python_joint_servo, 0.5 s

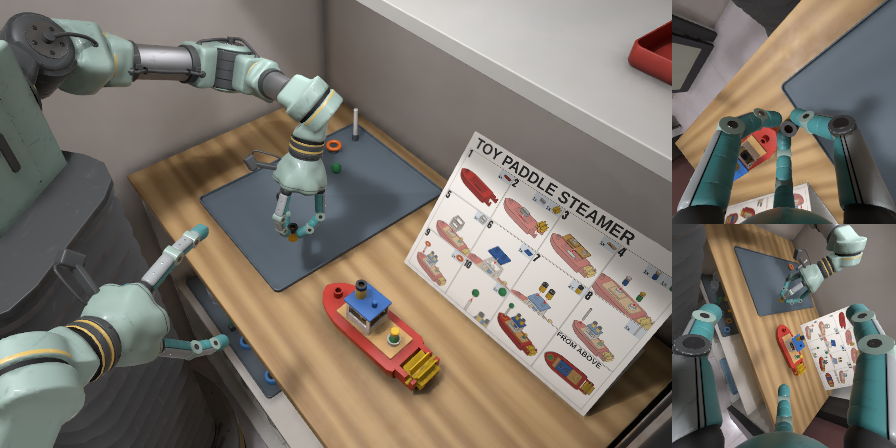R joints 50 43 -38 136 -112 79 -137, 369 -36 327, 7 84 -53, 96 8 26, 142, tips 0 -82 147, 71 41 147, -71 41 147. L joints 41 54 -41 110 126 -116 35, 405 256 134, -13 -37 -92, -69 70 -19, 16, tips 0 17 146, 10 -6 143, -16 -9 146. Torso joints 485. Base. Camera 660 -371 881, -17 65 -74, 97 25 -1
right.servo_j([0.870, 0.758, -0.659, 2.374, -1.950, 1.385, -2.394])
right.gripper.move(0.142)
right.move_thumb(0.000, -0.082, 0.147)
right.move_index(0.071, 0.041, 0.147)
right.move_middle(-0.071, 0.041, 0.147)
left.servo_j([0.709, 0.944, -0.715, 1.914, 2.204, -2.017, 0.607])
left.gripper.move(0.016)
left.move_thumb(0.000, 0.017, 0.146)
left.move_index(0.010, -0.006, 0.143)
left.move_middle(-0.016, -0.009, 0.146)
torso.move(0.485)
base.move(0.000, 0.000, 0.000)

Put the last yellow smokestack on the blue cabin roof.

right.servo_j([0.868, 0.758, -0.660, 2.374, -1.950, 1.384, -2.395])
left.servo_j([0.789, 0.847, -0.726, 1.883, 2.040, -1.929, 0.999])
left.gripper.move(0.001)
left.move_thumb(0.000, 0.013, 0.144)
left.move_index(0.011, -0.006, 0.143)
left.move_middle(-0.013, -0.004, 0.143)
